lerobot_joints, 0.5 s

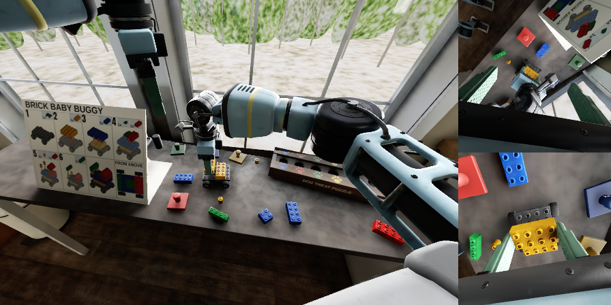R joints 119 11 -97 64 -86 84 -22, 607 -56 879, 0 1 -100, 97 -26 0, 62. L joints 147 6 -98 54 115 -103 150, 580 49 1139, 0 1 -100, 98 19 0, 110. Torso joints 384. Base. Camera 203 -21 1293, 72 -18 -67, -25 -97 0
{"right_j1.pos": 119.5, "right_j2.pos": 10.7, "right_j3.pos": -97.0, "right_j4.pos": 64.2, "right_j5.pos": -85.9, "right_j6.pos": 83.8, "right_j7.pos": -21.7, "right_grip.pos": 57, "left_j1.pos": 146.8, "left_j2.pos": 5.6, "left_j3.pos": -98.0, "left_j4.pos": 54.0, "left_j5.pos": 115.4, "left_j6.pos": -102.6, "left_j7.pos": 149.9, "left_grip.pos": 100, "t1.pos": 384.0, "forward.pos": 0.0, "left.pos": 0.0, "turn_left.pos": 0.0}

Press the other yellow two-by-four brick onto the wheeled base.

{"right_j1.pos": 118.3, "right_j2.pos": 11.2, "right_j3.pos": -97.5, "right_j4.pos": 64.2, "right_j5.pos": -86.4, "right_j6.pos": 83.3, "right_j7.pos": -22.2, "right_grip.pos": 48, "left_j1.pos": 146.8, "left_j2.pos": 5.6, "left_j3.pos": -98.0, "left_j4.pos": 54.1, "left_j5.pos": 115.4, "left_j6.pos": -102.6, "left_j7.pos": 149.9, "left_grip.pos": 100, "t1.pos": 384.0, "forward.pos": -0.1, "left.pos": 0.1, "turn_left.pos": 0.0}
